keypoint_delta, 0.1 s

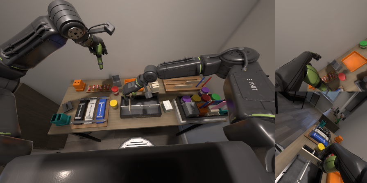R -48 499 285, -3 100 -1, -100 -3 -6, 0, tips 15 40 124, 24 53 125, 6 53 125, -10 43 56, -22 42 51. L -176 293 397, 0 100 0, 6 0 -100, 96, tips 15 12 123, 23 -106 124, 6 -106 125, -10 -40 67, -21 -39 59. Base. Head -3 56. Camera 620, 0 83 56, 100 0 0

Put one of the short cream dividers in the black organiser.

R499504499501500504501500504t502520492i498490496m499489494r500499500l500500500 L500500500500501500500501500t500500500i499500500m500500500r500500500l500500500 B500500500 E500500
